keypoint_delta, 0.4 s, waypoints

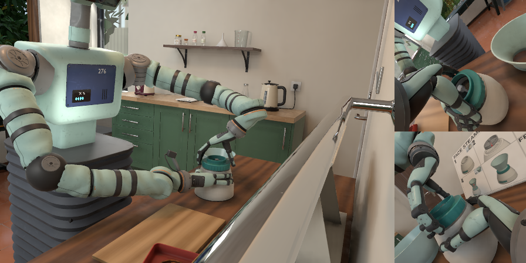R 73 345 932, 39 12 91, 92 1 -40, 81, tips 13 -13 102, 19 95 101, 4 100 98. L 79 311 939, 0 100 1, 99 0 -11, 81, tips 14 15 102, 19 -94 101, 3 -92 104. Base. Camera 417, 1 22 98, 100 -6 0

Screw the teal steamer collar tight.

R501500501498502499498500501t497534503i498475505m500489502 L500500501487500562514500437t499504497i499497498m500495497 B500500500
